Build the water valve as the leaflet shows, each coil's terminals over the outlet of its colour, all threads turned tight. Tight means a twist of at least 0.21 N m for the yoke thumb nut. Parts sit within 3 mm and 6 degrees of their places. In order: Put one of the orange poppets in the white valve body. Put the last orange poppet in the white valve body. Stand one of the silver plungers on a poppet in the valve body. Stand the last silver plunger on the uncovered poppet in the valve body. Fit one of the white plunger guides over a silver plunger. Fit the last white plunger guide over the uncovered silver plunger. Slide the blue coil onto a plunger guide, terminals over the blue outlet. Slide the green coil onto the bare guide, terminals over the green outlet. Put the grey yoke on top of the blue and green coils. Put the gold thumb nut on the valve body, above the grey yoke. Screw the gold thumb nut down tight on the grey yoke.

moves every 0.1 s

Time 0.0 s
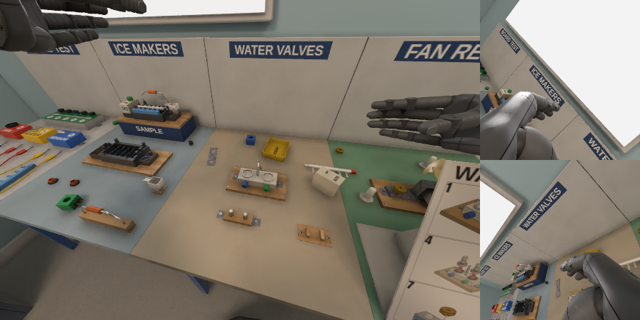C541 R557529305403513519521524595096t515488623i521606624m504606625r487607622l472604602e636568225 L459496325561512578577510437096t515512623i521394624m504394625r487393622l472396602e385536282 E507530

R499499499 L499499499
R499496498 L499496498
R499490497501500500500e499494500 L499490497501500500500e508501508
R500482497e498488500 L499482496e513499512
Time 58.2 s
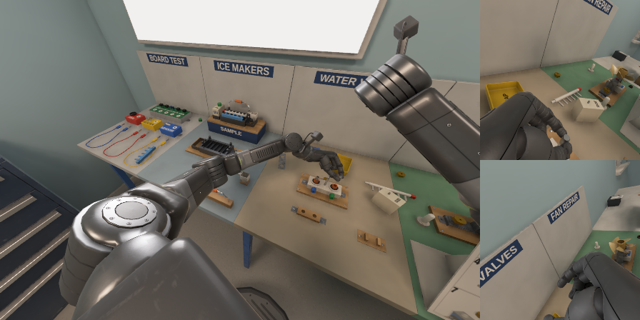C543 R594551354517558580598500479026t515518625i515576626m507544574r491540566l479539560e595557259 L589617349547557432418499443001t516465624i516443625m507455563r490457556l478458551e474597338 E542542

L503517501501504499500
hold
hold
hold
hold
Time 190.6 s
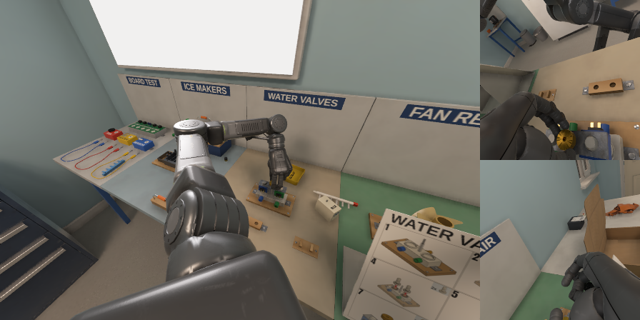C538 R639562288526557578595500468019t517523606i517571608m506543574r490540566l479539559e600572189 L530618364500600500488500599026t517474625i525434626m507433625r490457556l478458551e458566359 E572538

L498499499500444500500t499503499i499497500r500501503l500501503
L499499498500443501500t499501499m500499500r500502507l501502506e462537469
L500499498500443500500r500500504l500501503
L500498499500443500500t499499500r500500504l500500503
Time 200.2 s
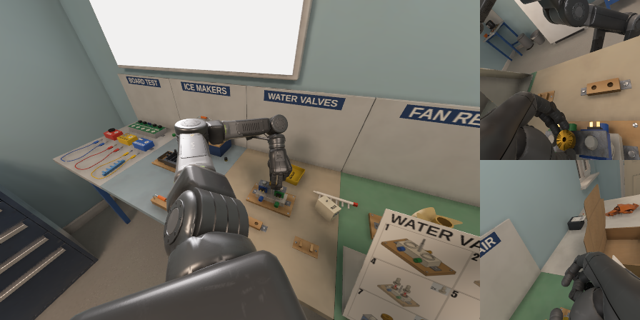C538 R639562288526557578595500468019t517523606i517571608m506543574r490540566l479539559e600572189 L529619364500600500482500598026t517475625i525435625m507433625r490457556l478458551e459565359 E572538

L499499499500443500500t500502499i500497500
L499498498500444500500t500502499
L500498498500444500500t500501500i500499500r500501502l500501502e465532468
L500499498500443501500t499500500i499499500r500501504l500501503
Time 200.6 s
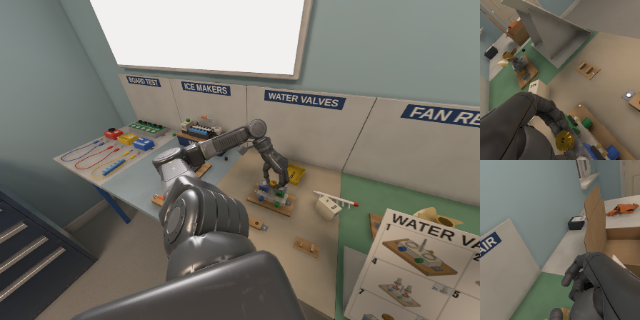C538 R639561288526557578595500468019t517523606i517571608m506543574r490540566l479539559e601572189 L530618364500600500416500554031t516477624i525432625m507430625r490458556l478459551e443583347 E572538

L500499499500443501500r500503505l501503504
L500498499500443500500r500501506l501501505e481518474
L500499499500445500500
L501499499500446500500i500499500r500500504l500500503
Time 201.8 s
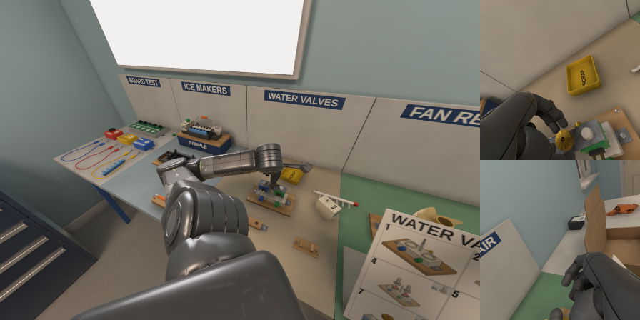C538 R639562288527557577595500468019t517523606i517571608m506543574r490540566l479539559e600572190 L529618363500600500471500404032t515477625i524430625m507430625r490460566l478461559e445589346 E572538

L499500499500502500500t500497500i500501500m500502500
L500500499500505500500t500494500i500504500m500505500
L500500499500508500500t500494500m500505500
L500500499500512500500t500494500i500504500m500505500
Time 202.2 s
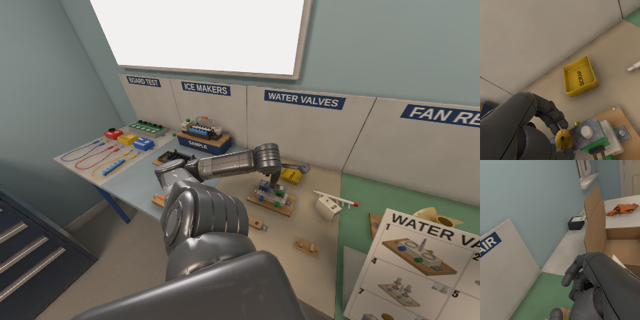C538 R639562288527557578595500468019t517523606i517571608m506543574r490540566l479539559e600572190 L529619364500600500465500406024t515472625i524433625m507433626r490460566l478461559e444590344 E572538

L500500499500522500500t500499500i500504501m500501500
L500499499500533500500i500502500
L500500498500543500500t501482495i499506498m499508497r500500499l501500499
L500500498500550500500t503468487i498513495m499515493r500500497l501500497
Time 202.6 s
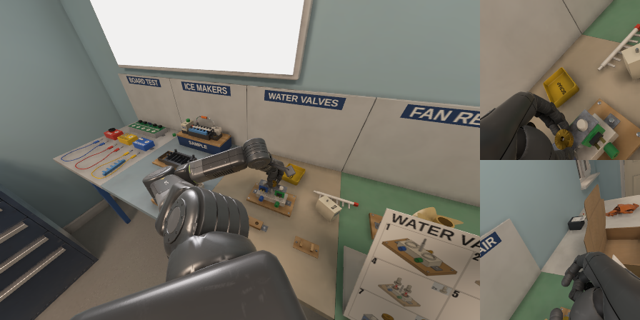C538 R639562288527557578595500468019t517523606i517571608m506543574r490540566l479539559e600572190 L529619364499600500429499430022t515471625i524435626m506434626r490460566l479461559e437592337 E572538

L500499499500553499500t504464484i498516494m499518492
L500499500500553499500t504467485r500500497
L501498499500554500500r500500497l500500498
L501498499500556500500t503469486l500500498
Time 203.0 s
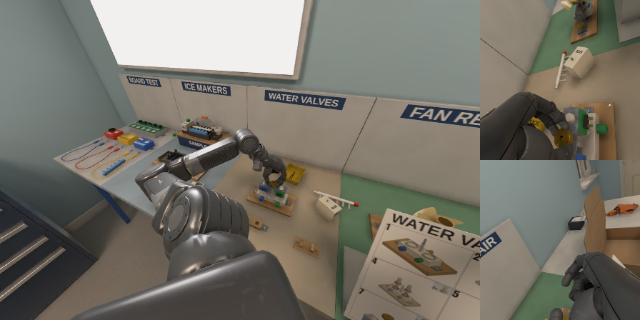C538 R639561288527557578595500468019t517523606i517571608m506543574r490540566l479539559e601572190 L529619364499600500400499498018t516468624i525435625m505435625r490460562l479460556e436587339 E572538

L502499499500559500500t502471488i497514495m500516494r500500497l500499498
L502498498500561499500t502472489i497513496m500515494r500500497l501499498
L501498498500561499500t502473489i497512496m501513495l500499498
L501498498499561500500t501474490i498511496m501512495r500499497l500499498e540457534
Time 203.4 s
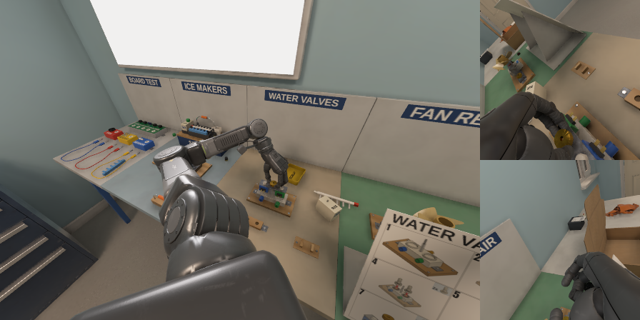C538 R639561288527557578595500468019t517523606i517571608m506543574r490540566l479539559e601572189 L529619364500600500425500567019t516469624i524436625m505436625r491460559l479460554e448579351 E572538

L501498497500561501500t501475491i498511497l500499498
L501498497500561501500t501476491i499510497m500511495
L500498497500553500500r499499499l500499499
L500498497499530500500t500476492m499510496
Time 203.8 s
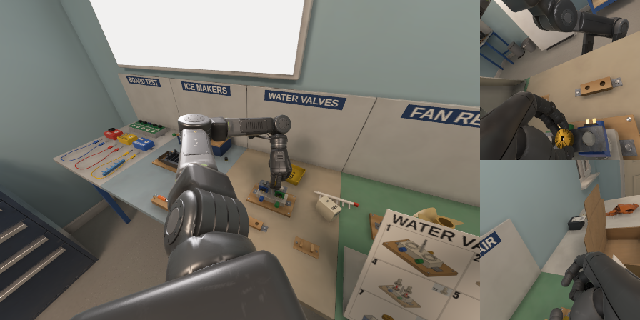C538 R639562288527557577595500468019t517523606i517571608m506543574r490540566l479539559e600572189 L530619364500600500509500600019t516470625i524436625m507436625r490459557l479458551e466557362 E572538

Lt499476491i498510497m499511496r499499499
hold
L499498497
Lt499479493i498509497m500509496r500499500
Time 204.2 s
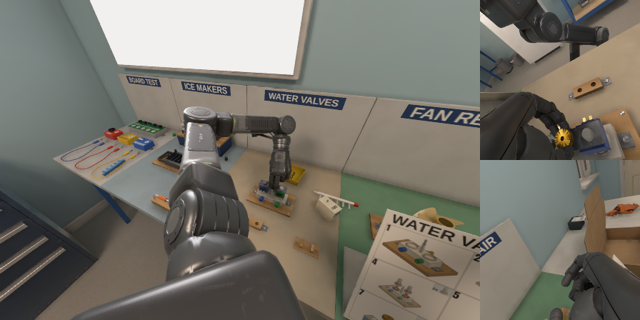C538 R639562288527557577595500468019t517523606i517571608m506543574r490540566l479539559e601572189 L530619364500600499518501598019t516470624i524436625m506436625r490458556l478458551e469554362 E572538

L500498497501499501500t500491498i499504499m500504499
L500497497501497501500t500501500i500499500m500499500r500501500
L499497497500492500500t500501500r500501500
L499498497500486500500t500501500i500498500m500498500
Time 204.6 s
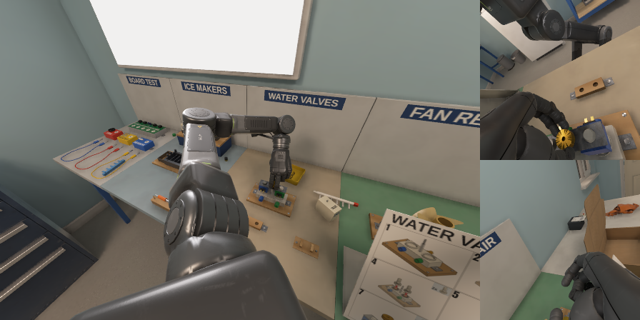C538 R639562288526557578595500468019t517523606i517571608m506543574r490540566l479539559e600572189 L530619364500600500515500599022t516472625i524434625m506435626r490458556l478458551e467556362 E572538

L499499498501471500500t500501500i500498500m500497500
L499499499501455501500t500503499i500495500m500495500e462545483
L498499498500446500500t500504499i500497500m500497500r500502503l500500503
L497499498500444500500r500501506l501502505e459544471
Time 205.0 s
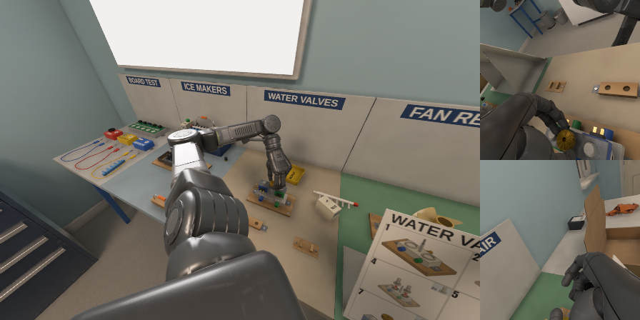C538 R639562288526557578595500468019t517523606i517571608m506543574r490540566l479539559e600572189 L529619364500600500457500590030t516476624i524430625m506431625r490459557l478458552e453573356 E572538

L499499498500443500500t499501500r500501505l501503506
L499499499500442500500l500501503
L500499499500443500500r500500502l500500502
L500499499500443500500r500500502l500500502
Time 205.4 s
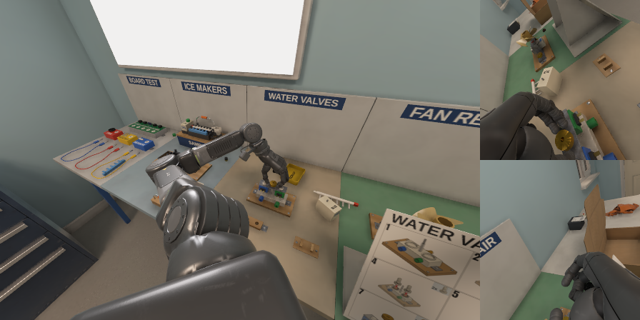C538 R639562288526557578595500468019t517523606i517571608m506543574r490540566l479539559e601572189 L529619364500600500405500530031t515477624i524430625m506431625r490460562l478460557e439586342 E572538

L500498498500445500500r500500502e485521475
L500499498500445500500t500499500r500500502
L501499499500446500500r500500502e502515492
L502499499500446500500r500500502l500501501
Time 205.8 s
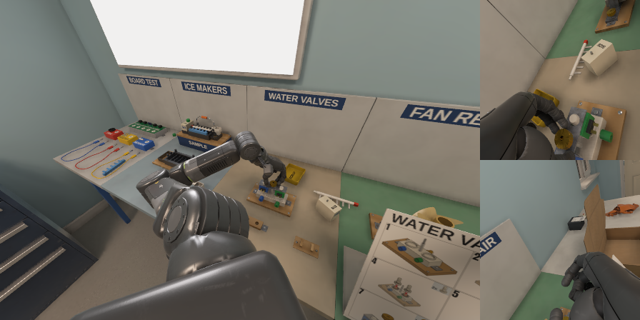C538 R639561288527557578595500468019t517523606i517571608m506543574r490540566l479539559e601572190 L529618363499600500411499454031t515476624i524430625m506430626r490460565l478460559e436593335 E572538

L501499500500447500500
L501498500501450500500e522492524
L501498500501457500500l501500500
L501498500501474500500e517487520
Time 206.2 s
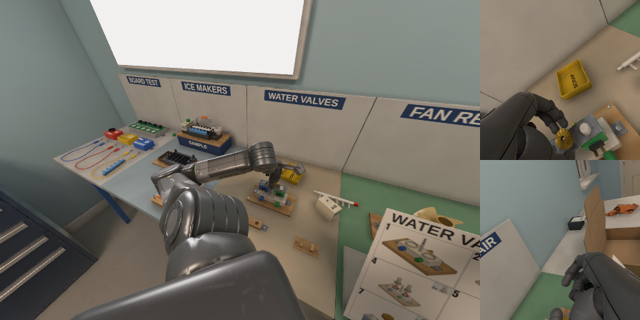C538 R639561288527557578595500468019t517523606i517571608m506543574r490540566l479539559e600572190 L529618363500600500462500408031t515476624i524430625m506430626r490460566l478461559e444592343 E572538

L500499500
hold
hold
Lm500501500
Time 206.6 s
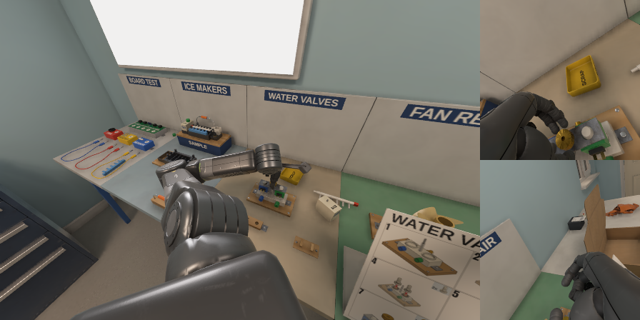C538 R639561288527557578595500468019t517523606i517571608m506543574r490540566l479539559e600572190 L529618363500600500470500405031t515476624i524430625m506430626r490460566l479461559e445590345 E572538

L500499499500502500500t500495500i499504500m500505500
L501500499500504500500
L500500499500508500500t500495500i500505500m501506500
L500500499500512500500t500496500i500499500m501500499
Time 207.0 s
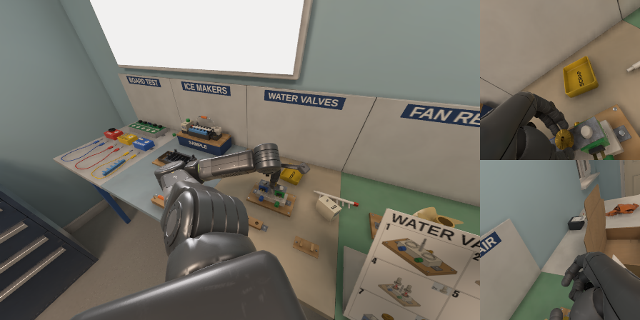C538 R639561288526557578595500468019t517523606i517571608m506543574r490540566l479539559e600572190 L529618364500600500464500407024t515472625i524433625m506434626r490460566l479461559e444591343 E572538

L500500499500522500500t501491498i500504499m500505498
L500499498500533500500t502475491i498512496m499512494r500500498l500500498
L500499499500544500500t505462481i497520493m499521490r500500497
L500499499500550500500t504460479i497521492m499522489l501500497
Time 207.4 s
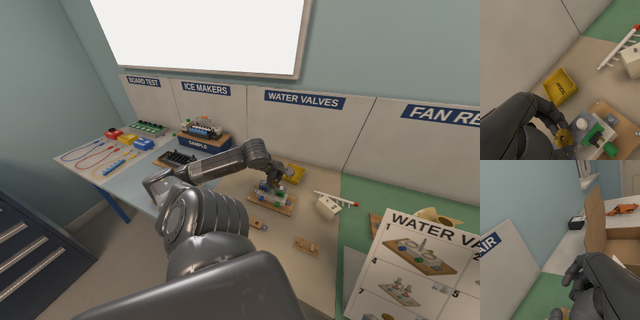C538 R639561288527557578595500468019t517523606i517571608m506543574r490540566l479539559e601572190 L529619363499600500428499431019t516469624i523435625m506435625r490460564l479461558e437592337 E572538

L500499499500552500500t504460479i497521492m499522489r500500497
L501499499500553500500t503461480m499522490r500500497l501499497
L501498499500554500500t503463482i497520493m501521491
L501498499500556499500t502466483i498519493m501518492r500500497l500500498
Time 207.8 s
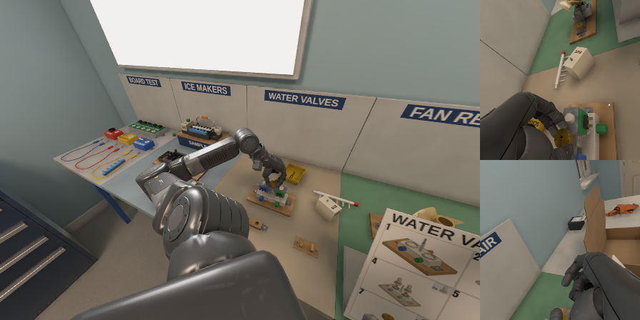C538 R639561288527557578595500468019t517523606i517571608m506543574r490540566l479539559e601572190 L529619364499600500400499499018t517468624i523435625m505436625r490460561l479460555e436588339 E572538

L501499498500558499500t501470486i498516495m500516493l500500498
L501499498500559500500t500473489i498514496m499515494r500499497l500500498
L501499498500561500500t500475490i498512496m501513494l500499498
L501499498500562500500t500476491i499511497m501512495r500499498e541457535
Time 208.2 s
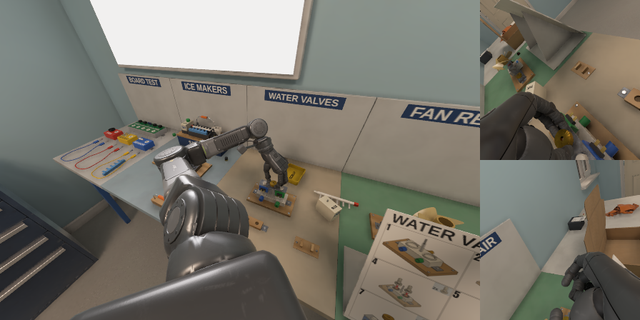C538 R639561288527557578595500468019t517523606i517571608m506543574r490540566l479539559e601572189 L529619364500600500433500574019t516470624i523436625m505436625r490459558l479460552e448579351 E572538

L501498497500561500500t499477492i499510497r500499498l500499499
L500498497500560501500m500511496l500499499
L500498498500552501500i498509497r499499499
L500498498499530500500r499498499
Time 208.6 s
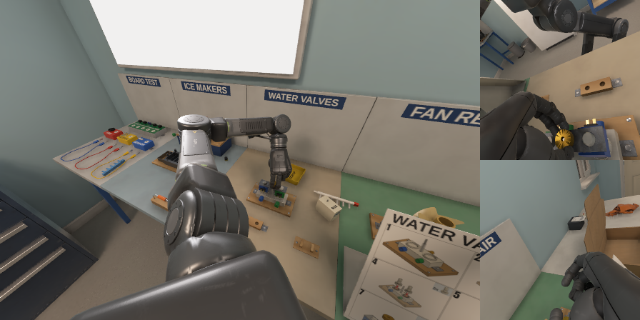C538 R639561288527557577595500468019t517523606i517571608m506543574r490540566l479539559e600572189 L529619364500600500510500600019t516470624i524436625m506436625r490459556l478459551e466557361 E572538

hold
L499499497500502500500t499475490i498511496m500512495
hold
Lt499478492i499510497m500511496
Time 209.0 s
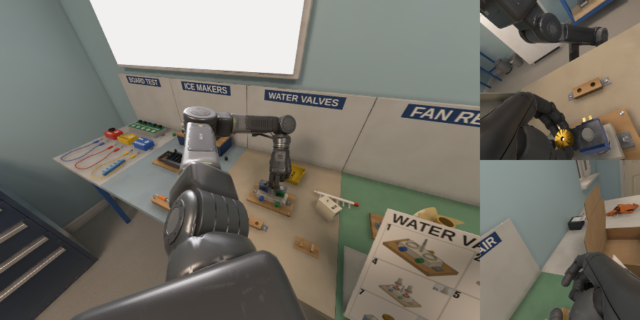C538 R639561288527557577595500468019t517523606i517571608m506543574r490540566l479539559e601572189 L529619364500600499519501598019t516470624i524436625m506436625r490457556l478459551e468554362 E572538

L500498497500498501500t500490497i499504499m500505498
L499498497500496500500t500501500i500499500m500499500
L499497497501491500500t500501500
L499497497501486500500t500501500i500498500m500498500
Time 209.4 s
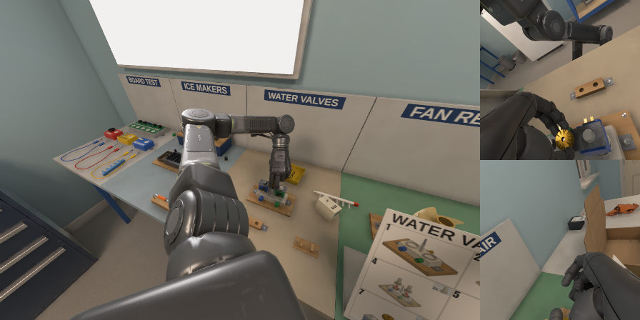C538 R639561288526557578595500468019t517523606i517571608m506543574r490540566l479539559e600572189 L529618364500600499515501599022t516472624i524435625m506435626r490457556l478459551e466556362 E572538

L499498498501471501500t500501500i500497500m500498500e476527492
L499499499500455500500t500502500i500496500m500495500
L498500499500446500500t500502499
L498500498500444500500i500499500e460546471
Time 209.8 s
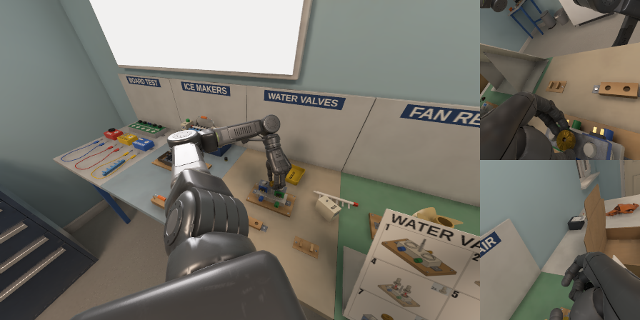C538 R639562288526557578595500468019t517523606i517571608m506543574r490540566l479539559e600572189 L529619364500600500457500590029t516475624i524431625m506431625r490457556l478459551e453573355 E572538

L499499498500444500500t500502500r500501502l500501502
L500498498500443500500t500501500r500502506l500502505
L500498499500444500500r500501505l500501504
L500499499500443500500r500501503
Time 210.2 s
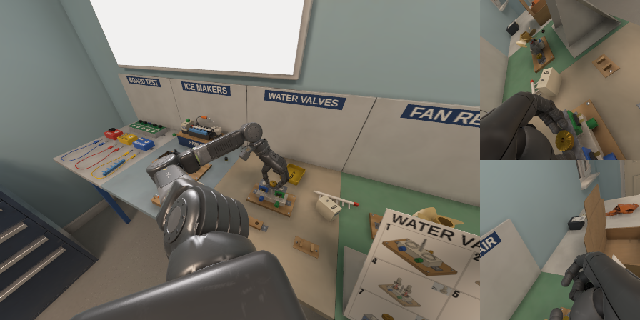C538 R639562288526557578595500468019t517523606i517571608m506543574r490540566l479539559e601572189 L529618364500600500405500531031t516476624i524431625m506430625r490459561l478460555e439586343 E572538

L500499498500445500500r500500502l501500502e484519475
L500499498500446500500i500499501r500500502e494521481
L501499499500446500500t499500501r500500502
L501499499500446500500m501500500r500500502l500500502
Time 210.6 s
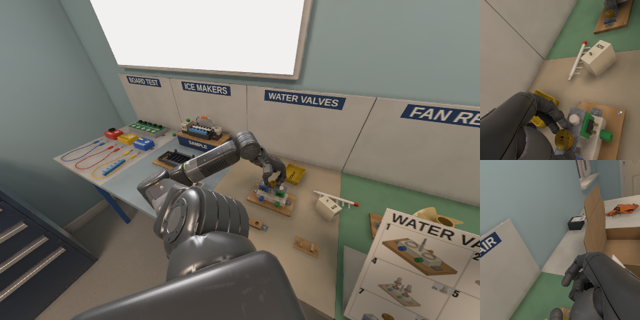C538 R639561288527557578595500468019t517523606i517571608m506543574r490540566l479539559e601572190 L529618363500600500407500463031t516476624i524430626m506430625r490459563l478460557e436594335 E572538

L501499500500448500500r500500502
L501499500501451500500r500500502l500500502e522493523
L501498500501458500500
L501498500500474500500r500501501
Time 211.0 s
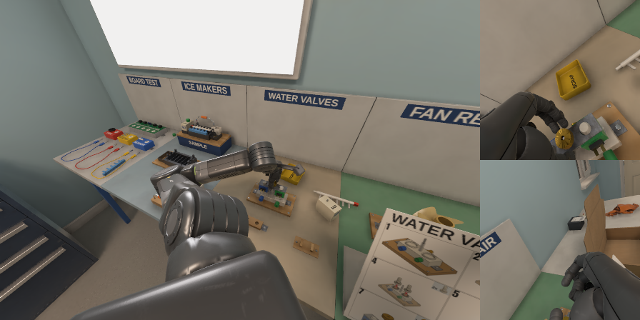C538 R639561288527557578595500468019t517523606i517571608m506543574r490540566l479539559e600572190 L529618363500600500460500408032t515477625i524430626m507430625r490459565l478460559e443593342 E572538

Lr500501501l501501501
L500499499500498501500
L499499499
Lt500497500i500503500m500501500
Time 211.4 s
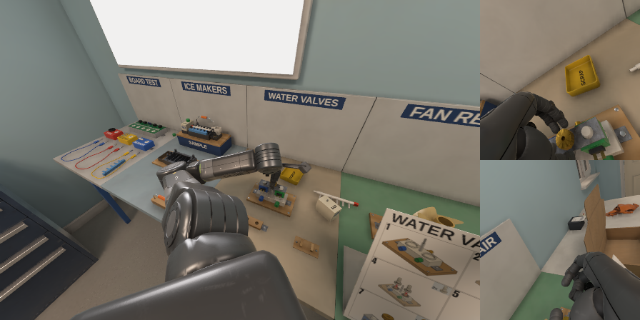C538 R639561288527557578595500468019t517523606i517571608m506543574r490540566l479539559e600572190 L529618363500600500469500405032t515477625i524430626m507430625r490460566l479461560e446592344 E572538

L500499499500502500500t500493500i500507500m500505500
L501500499500504500500
L500500499500506500500t500494500i500506500m500506500e493499496
L500500499500509500500t501492497i499506498m499504498l500500499
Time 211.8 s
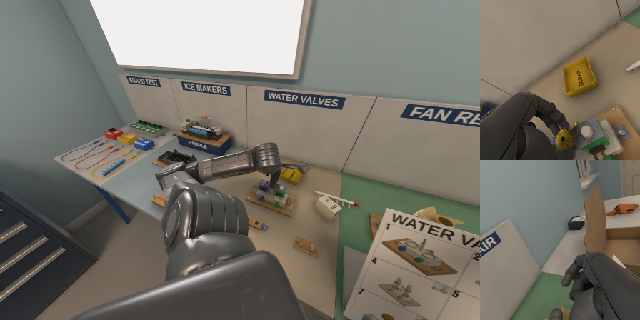C538 R639561288527557578595500468019t517523606i517571608m506543574r490540566l479539559e600572190 L529618364500600500466500406023t515472625i524434626m507433626r490460566l479461560e444592343 E572538

L500500498500518500500t502478492i498512496m499509496r500500498l500500498
L500500498500530500500t503469487i497517494m499513494r500500497l501500497
L500500499500540500500t503471489
L499500499500548500500t503468486i497518493m500515493r500500497l501499497
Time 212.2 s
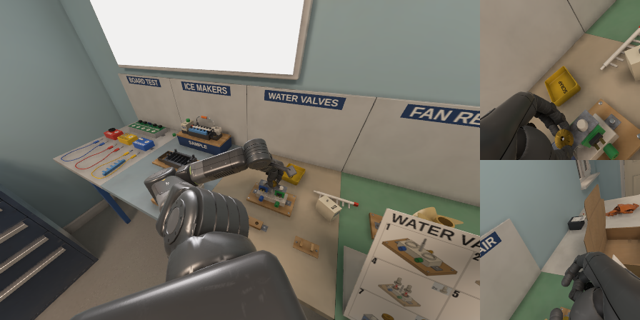C538 R639561288526557578595500468019t517523606i517571608m506543574r490540566l479539559e600572190 L529619363499600500437499422019t515469624i524436626m506435625r490460564l479461558e438593337 E572538

L499499499500553500500r500500497
L500499499500555500500t504470487m500514494l500500498
L500499499500556500500t505471488i497516494r500500497l500500498
L500499499500556499500t505472489i497515495m499513495l500500498
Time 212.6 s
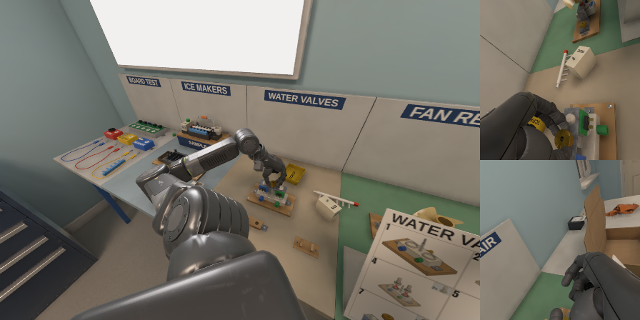C538 R639561288527557578595500468019t517523606i517571608m506543574r490540566l479539559e601572190 L529619364499600500401499486019t513469624i525437625m506435625r490460561l479461555e435588338 E572538

L501499499500558499500t505473490r500499497l500499498
L501499499500559500500t505474490i497514495m500512495l500499498
L501499498500560500500t504475491r500499498
L501499498500561500500i497513496m500511496r500499498e540459535
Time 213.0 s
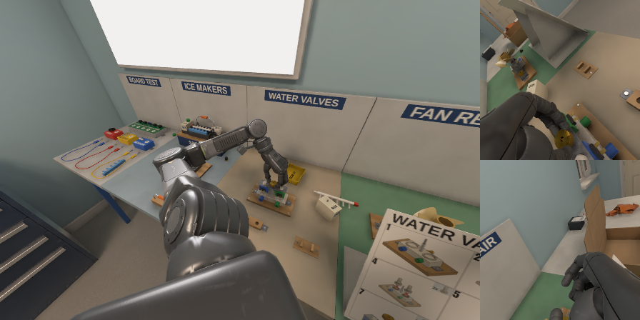C538 R639561288527557578595500468019t517523606i517571608m506543574r490540566l479539559e601572189 L529619364500600500431500572019t514470624i525437625m506435625r490459558l478460552e447580350 E572538

L501499498500561500500t504475491m500510496l500499499
L501499498500561500500t504475491r500499499
L500499498500555500500m500509497r499498499l500499499
L500499498500534500500t501476491
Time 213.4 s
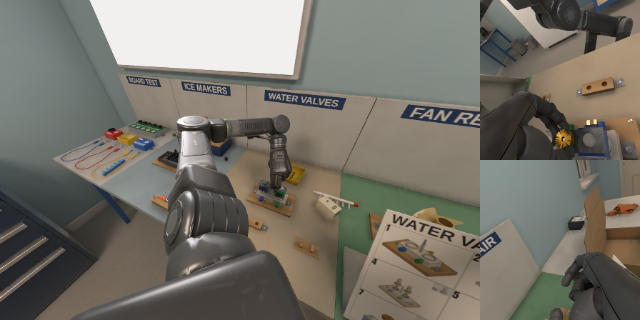C538 R639562288527557578595500468019t517523606i517571608m506543574r490540566l479539559e600572189 L529619364500600500508500600020t517470624i524436626m506436624r490458556l478459551e465558362 E572538

hold
L499499497500502500500
Lt497475490
Lt497476491
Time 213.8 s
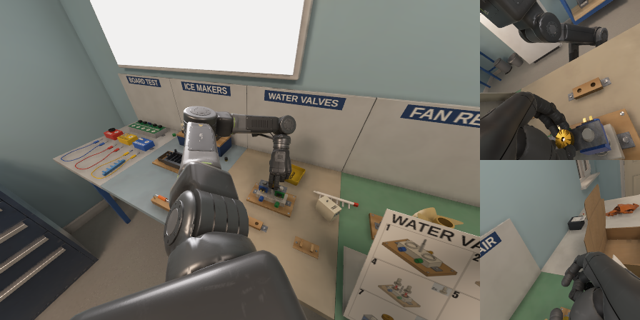C538 R639562288527557577595500468019t517523606i517571608m506543574r490540566l479539559e600572189 L529619364500600500519500598019t518470624i524436626m506436625r490457556l478458551e469554362 E572538

L499499497500499500500t498488496i499506498m500504498
L500498497500497500500t501500500i500499500m500501500
L500498497500492500500t501501500m500499500
L500498498500487500500t501501500i500498500m500498500
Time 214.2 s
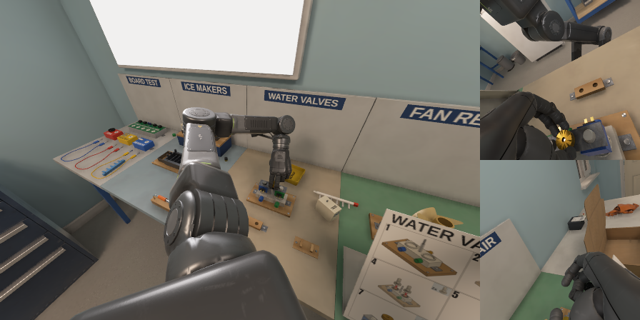C538 R639562288526557578595500468019t517523606i517571608m506543574r490540566l479539559e600572189 L529619364500600499513501599023t519473625i524435626m505436625r490457556l478458551e467556362 E572538

L499499499501475500500t500501500i500498500m500497500
L499499499501459500500t500502500i500496500m500496500e463545484
L498499498500448500500t498503500i500496500r500501502l500501501
L497499498500444500500t497503499r500502506l501502505e459548471
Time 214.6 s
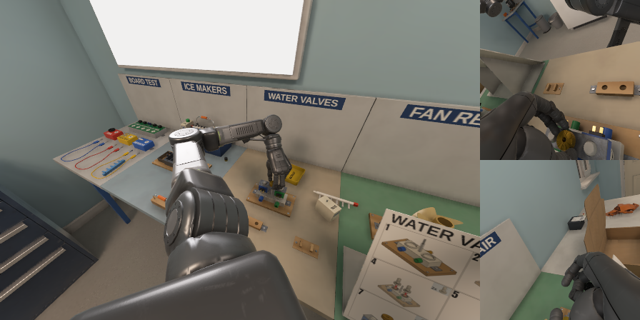C538 R639562288526557578595500468019t517523606i517571608m506543574r490540566l479539559e600572189 L529619364500600500462500593029t518475625i524431626m506432625r490457556l478458551e454572356 E572538

L499499498500443500500t497501500r500501505l501502504
L500499499500444500500m501499501r500501503l501502504
L500499499500444500500m501499500r501502504l501501504
L500499499500444501500e473516472
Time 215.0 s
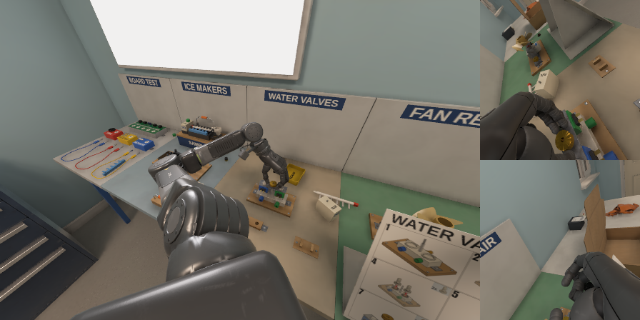C538 R639562288526557578595500468019t517523606i517571608m506543574r490540566l479539559e601572189 L529619364500600500407500536031t515476625i524430626m506430625r490460562l479461556e440587343 E572538

L500499498500445500500r500501503l500499503
L500499498500446500500r500500502l500500501e489515481
L501498499500447500500l500500501
L502499500500447500500r500499501
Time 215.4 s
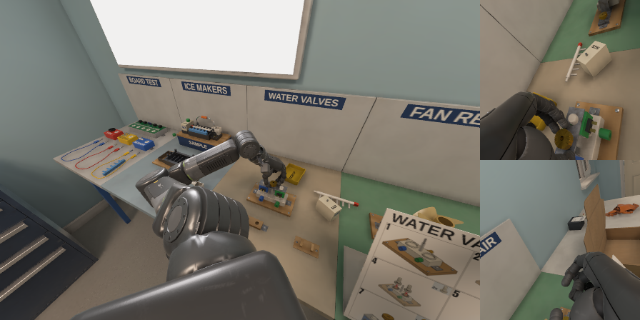C538 R639561288527557578595500468019t517523606i517571608m506543574r490540566l479539559e601572190 L529618363500600500405499468031t515476625i524430626m506430625r490461565l479461559e435592335 E572538

L501499499500446500500
L501499499501444500500
L501499500501444501500
L502499500500444501500
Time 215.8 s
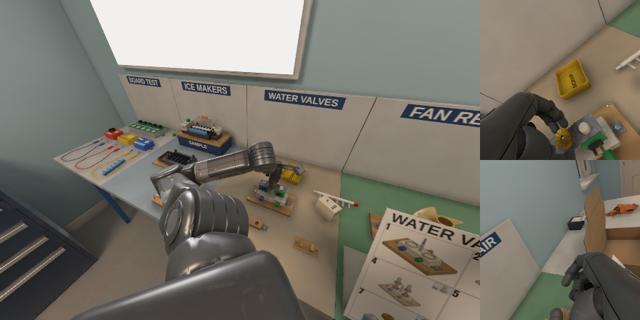C538 R639561288527557578595500468019t517523606i517571608m506543574r490540566l479539559e601572190 L529618363500600499455500411031t515476625i524430626m506430625r490460566l479461559e444592343 E572538

L500498500500454501500
L499498501501474501500
hold
hold
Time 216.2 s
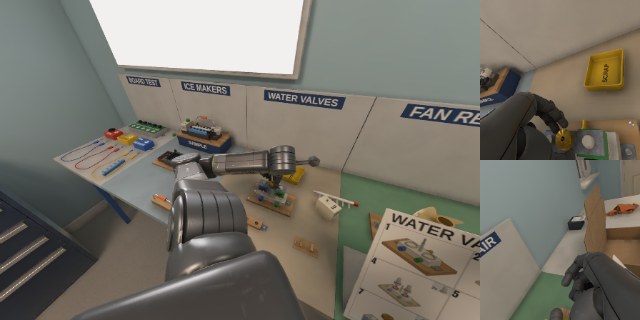C538 R639562288526557577595500468019t517523606i517571608m506543574r490540566l479539559e600572190 L529618363500600500506500400031t515476625i524430626m506430625r490460566l479461559e455588351 E572538

hold
L500499499500502500500t500497500i499503500m500502501e497496500
L500500499500505500500t500494500i499506500m500504501e493494499
L500501499500508500500i500506500m500505500e490493498
